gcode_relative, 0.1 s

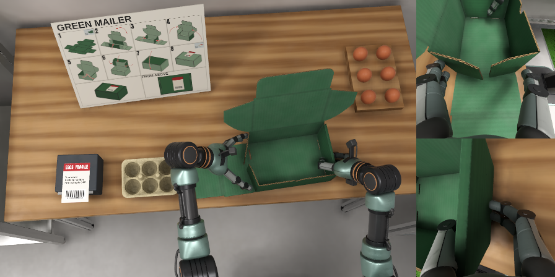R 585 -123 28, 46 32 -83, 15 -95 -28, 7, tips 0 -10 142, 12 13 144, -12 14 144. L 590 126 63, 1 -76 -65, -100 -1 0, 126, tips 0 75 146, 12 -78 145, -12 -75 146. Base. Camera 296 260 1322, 29 -3 -96, -9 -100 0

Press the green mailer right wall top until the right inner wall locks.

T1 G91 G1 X0.0 Y0.0 Z0.0 A0.0 B0.0 C0.0 S0.0
